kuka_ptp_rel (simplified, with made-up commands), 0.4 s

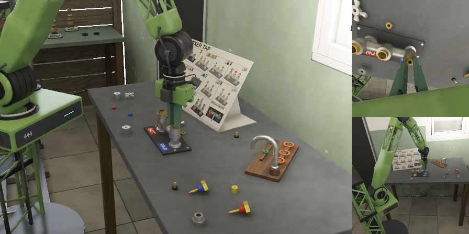R joints -6 29 126 0 25 -71, 669 62 73, 0 0 -100, 97 -22 0, 14. Torso joints 563. Base. Camera 1212 -977 616, -42 81 -40, 89 46 0

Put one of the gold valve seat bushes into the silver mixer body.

GRIP(29.3)
